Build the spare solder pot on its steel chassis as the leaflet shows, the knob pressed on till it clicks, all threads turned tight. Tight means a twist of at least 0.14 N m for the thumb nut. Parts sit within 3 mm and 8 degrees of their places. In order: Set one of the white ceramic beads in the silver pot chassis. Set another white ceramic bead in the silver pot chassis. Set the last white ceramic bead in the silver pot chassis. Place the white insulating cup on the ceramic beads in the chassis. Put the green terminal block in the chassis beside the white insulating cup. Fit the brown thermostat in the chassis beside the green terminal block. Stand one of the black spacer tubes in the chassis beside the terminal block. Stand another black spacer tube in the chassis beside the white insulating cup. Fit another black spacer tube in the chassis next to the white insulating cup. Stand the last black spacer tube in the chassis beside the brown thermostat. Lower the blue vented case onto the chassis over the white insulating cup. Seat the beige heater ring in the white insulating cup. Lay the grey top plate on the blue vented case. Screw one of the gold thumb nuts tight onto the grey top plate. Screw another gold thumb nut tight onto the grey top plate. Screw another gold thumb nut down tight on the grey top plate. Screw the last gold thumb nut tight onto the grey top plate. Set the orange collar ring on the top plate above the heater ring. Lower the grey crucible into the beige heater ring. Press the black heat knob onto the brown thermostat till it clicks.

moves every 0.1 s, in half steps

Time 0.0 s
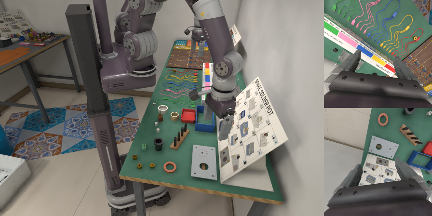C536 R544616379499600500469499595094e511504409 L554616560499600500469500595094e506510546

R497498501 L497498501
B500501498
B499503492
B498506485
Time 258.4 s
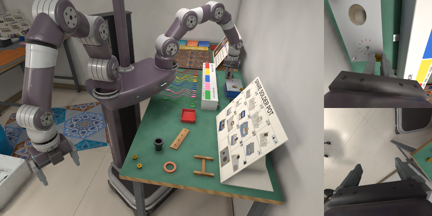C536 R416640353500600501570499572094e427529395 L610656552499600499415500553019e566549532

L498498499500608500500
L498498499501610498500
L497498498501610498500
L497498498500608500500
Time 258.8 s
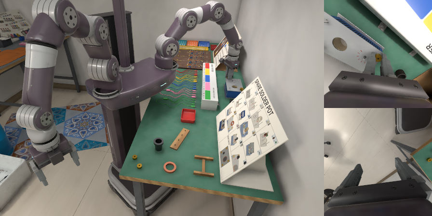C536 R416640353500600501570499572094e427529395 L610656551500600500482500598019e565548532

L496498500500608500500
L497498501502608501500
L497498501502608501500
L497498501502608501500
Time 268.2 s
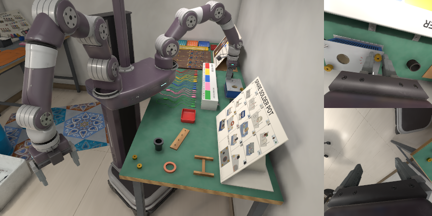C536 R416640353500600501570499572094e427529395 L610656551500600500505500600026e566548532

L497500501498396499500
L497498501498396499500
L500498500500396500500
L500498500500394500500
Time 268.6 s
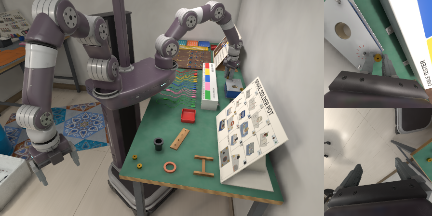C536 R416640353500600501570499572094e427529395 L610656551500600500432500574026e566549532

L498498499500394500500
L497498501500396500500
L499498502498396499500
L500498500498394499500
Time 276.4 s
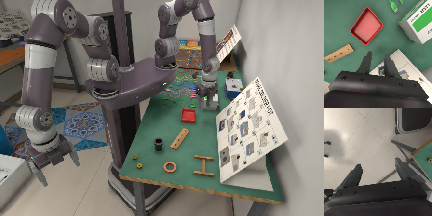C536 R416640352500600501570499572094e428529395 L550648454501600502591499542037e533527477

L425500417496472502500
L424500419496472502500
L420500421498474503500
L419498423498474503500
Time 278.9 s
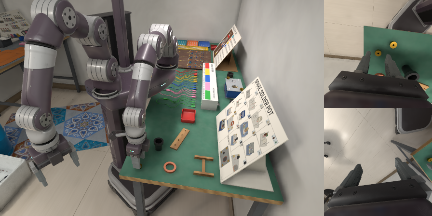C536 R416640352500600501570499572094e428529395 L476664383500600501524499597043e488562435

hold
hold
L501498506
hold
L501498503
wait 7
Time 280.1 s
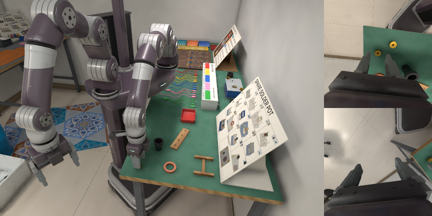C536 R416640352500600501570499572094e428529395 L476664383500600501524499597043e488562435

L499514502
L499530502
L499534502
L499530502
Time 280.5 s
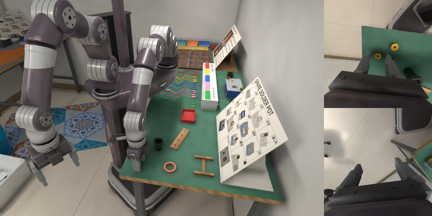C536 R416640352500600501570499572094e428529395 L476669383501600502524498597043e488566434

L501518503
hold
L501498503
hold
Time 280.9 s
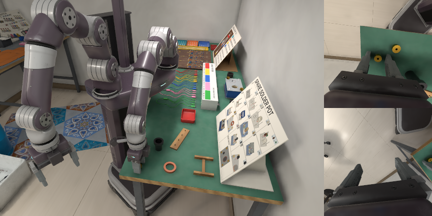C536 R416640352500600501570499572094e428529395 L476672383501600501524499597043e488568433

L499498502499500502460
L499498502499500502460
L501498503500500500469
hold
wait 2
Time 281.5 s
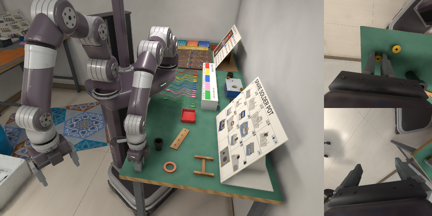C536 R416640352500600501570499572094e428529395 L476672383500600501524499597020e488568433

L501500503
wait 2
L501480503
L501456503
L499428502
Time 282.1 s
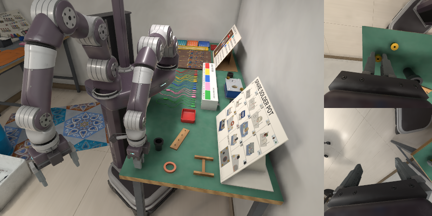C536 R416641352500600501570499572094e428529395 L476666383500600501524499597020e488565434

L504410505
L519410519500494500500
L539426536500488500500
L560456555503482499500
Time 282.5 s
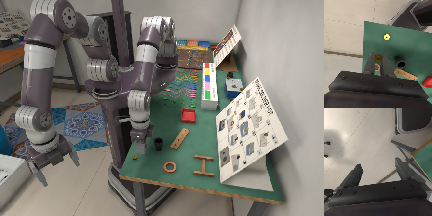C536 R416640352500600501570499572094e428529395 L481649388500600500518500598020e491549440

L575484569503478499500
L580498572503476499500
L582500573503474499500
L581500575501474498500
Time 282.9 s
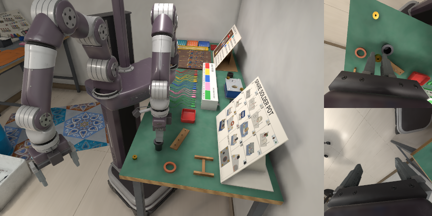C536 R416640352500600501570499572094e428529395 L498648402499600501500499600020e501539448

L581500575501474498500
L581498575501474498500
L581498575501474498500
L582500576501474498500
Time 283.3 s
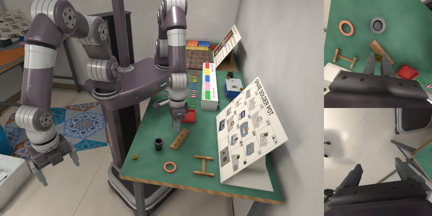C536 R416640352500600501570499572094e428529395 L516648418499600500481500598020e510533455

L582500573501476498500
L582500573503476499500
L582500576503474499500
L582500576501474498500
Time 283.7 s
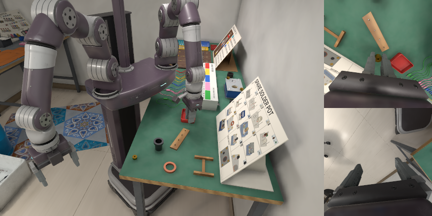C536 R416640352500600501570499572094e428529395 L533648433498600500463499593020e521530463

L581500575501474498500
L581500575501474498500
L582500573502474497500
L582500573502476497500
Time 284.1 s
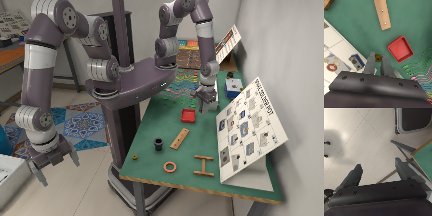C536 R416640352500600501570499572094e427529395 L550648448499600500446499584020e531528472

L582500576501476498500
L582498576501474498500
L582498576504474498500
L581500577504474498500
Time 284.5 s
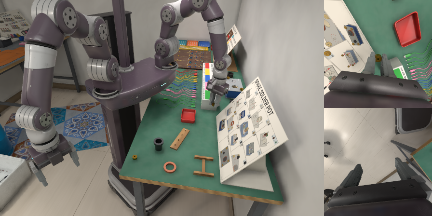C536 R416640352500600501570499572094e427529395 L568648463498600500431499573020e541528480

L580500579501474498500
L576500581501474498500
L574500582504474498500
L570500584504474498500
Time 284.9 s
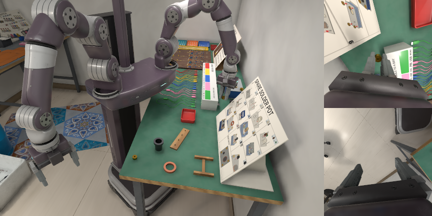C536 R416640353500600501570499572094e427529395 L584648480498600500418499558020e550531490

L568498588501476498500
L564498590501476498500
L560500592503474499500
L558500596503474499500
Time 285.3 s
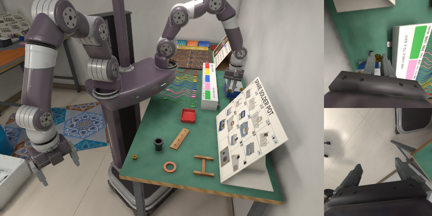C536 R416640353500600501570499572094e427529395 L597648498498600499409499542020e557534501

L555500596501474498500
L555500596501474498500
L555500596503476499500
L553500595503476499500
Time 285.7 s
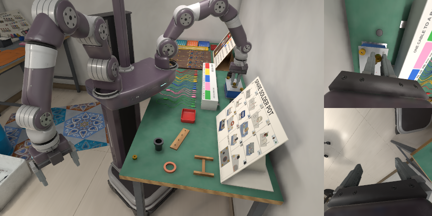C536 R416640353500600501570499572094e427529395 L609649518498600499403498524020e563539512

L552500594503474499500
L553500595501474498500
L554500594501474498500
L552500590501476498500
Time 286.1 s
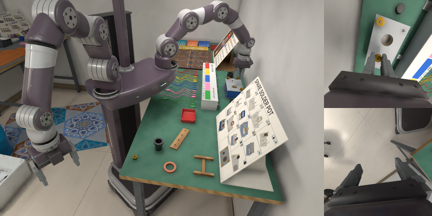C536 R416640353500600501570499572094e427529395 L621649538498600499400498505020e569547523

L546502581503478499500
L530512557503486499500
L515520528501494498500
L505516510
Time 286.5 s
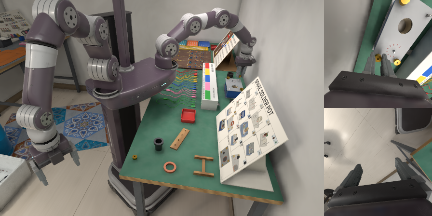C536 R416640353500600501570499572094e427529395 L627652548498600499400498497020e573556529

L501504503501498498500
L497498501
hold
hold
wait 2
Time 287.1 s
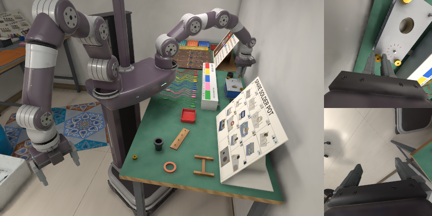C536 R416640353500600501570499572094e427529395 L627652548499600500400499496020e573556530

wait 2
L499502502
L500504500
L500506500
L498506499
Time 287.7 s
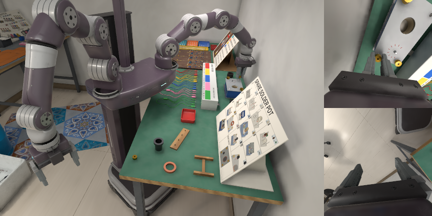C536 R416640353500600501570499572094e427529395 L627653548499600500400499496020e573557530

L497508501
L497508501
hold
hold
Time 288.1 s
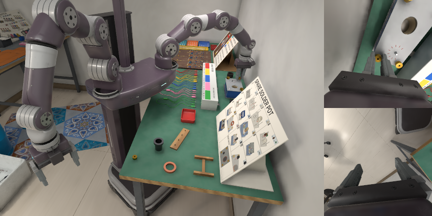C536 R416640353500600501570499572094e427529395 L627655548499600500400499496020e574558530

hold
hold
hold
L497498498
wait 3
L497502501
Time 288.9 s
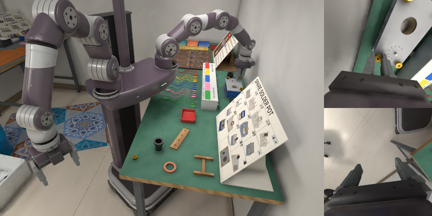C536 R416640353500600501570499572094e427529395 L627655548499600500400499496020e574558530

L497508498500508500500
L497506498500544500500
L497500498499584502500
L497500498499604502500
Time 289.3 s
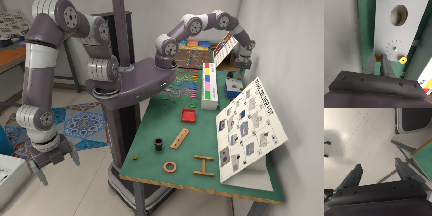C536 R416640353500600501570499572094e428529395 L627656548499600500407499537020e574558530

L497500498499606502500
L497500498499606502500
L497500498500606500500
L497500498500608500500
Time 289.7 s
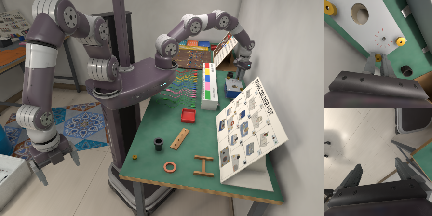C536 R416640353500600501570499572094e427529395 L627656548500600500462500592020e574558530

L497500498499608502500
L497500498499606502500
L497500498500606500500
L497500498500608500500
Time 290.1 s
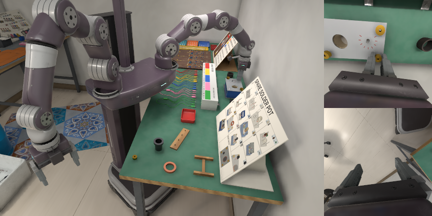C536 R416640353500600501570500572094e427529395 L627656548500600500540500592020e574558530

L497500498500608500500
L497500498500606500500
L497500498500608500500
L497500498500606500500
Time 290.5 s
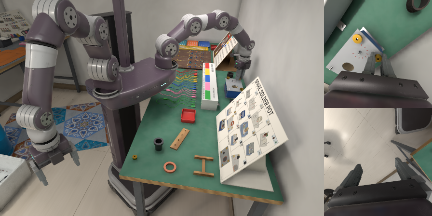C536 R416640353500600501570499572094e427529395 L627656548500600499594500535020e574558530

L497500498500606500500
L497500498500608500500
L497500498500600500510
L497500498500562500507
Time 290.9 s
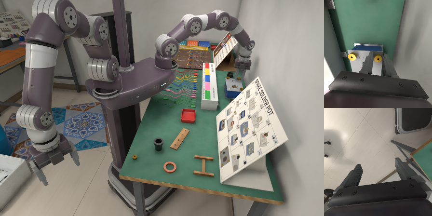C536 R416640353500600501570499572094e427529395 L627656548499600499593500463030e574559530

L497500498500524500500
hold
L500498500500492500500
L500498500500454500500
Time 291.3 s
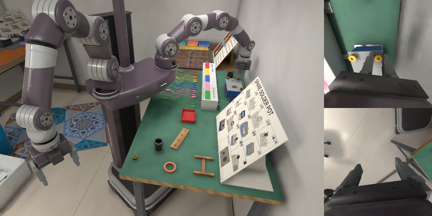C536 R416640353500600501570499572094e427529395 L627656548499600499594501465027e574559530

L499498502500416500500
L499496502500398500500
L498496499500394500500
L498498499500394500500
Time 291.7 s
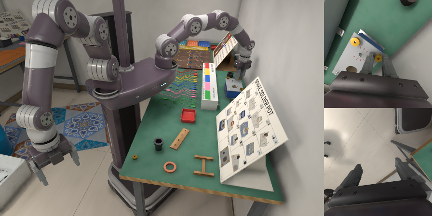C536 R416640353500600501570499572094e427529395 L627656548499600499592501539027e574559530

L497500501500394500500
L499498502500394500500
L499498502500394500500
L498498499500394500500
